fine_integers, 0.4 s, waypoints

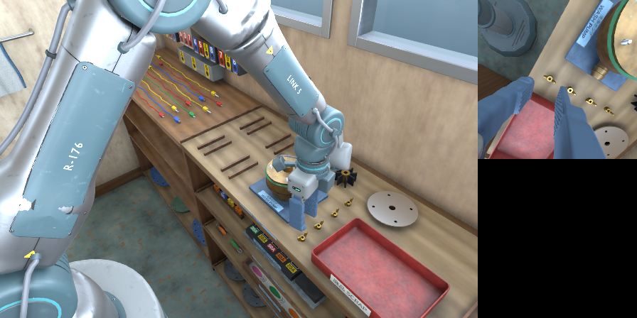R 545 -24 97, 0 0 -100, 97 24 0, 38. Base. Camera 162 -356 676, 41 65 -64, 80 -59 -8
54529,-2441,9676,19304,24762,40,3779,0,0,0

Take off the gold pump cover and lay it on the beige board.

56223,2428,14911,11017,29474,111,3779,11,-7,-4
